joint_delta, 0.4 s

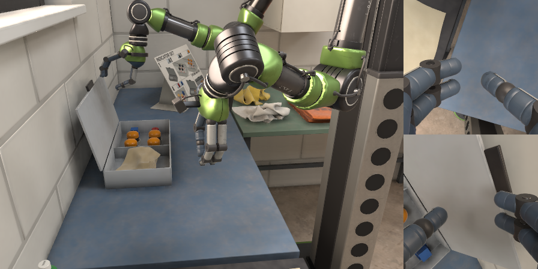R joints -7 26 86 8 -106 22, 713 -139 299, 69 -2 -73, 70 -26 67, 45, tips 0 -31 145, 12 30 147, -12 30 146. L joints 35 2 114 48 -114 91, 444 366 262, 14 0 -99, 29 -96 4, 19, tips 0 19 145, 12 -17 146, -12 -17 146. Torso joints 797. Base. Camera 498 1004 594, -7 -91 -41, -100 8 -1

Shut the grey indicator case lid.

R490523474417514372501t500500500i500500500m500500500 Lt500501501i500500500m500500500 B500500500
